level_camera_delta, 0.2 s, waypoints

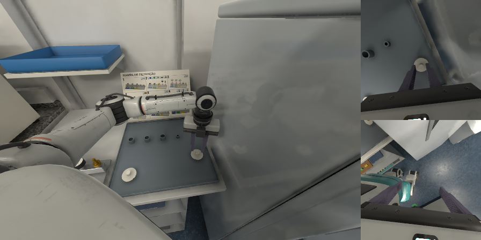R 255 192 -135, 0 100 0, 85 0 -52, 128. L 78 452 336, 0 100 0, 99 0 -17, 33. Base. Head 31 40. Camera 1371, 0 64 77, 100 0 0

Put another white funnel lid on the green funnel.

L500507499 B500500500
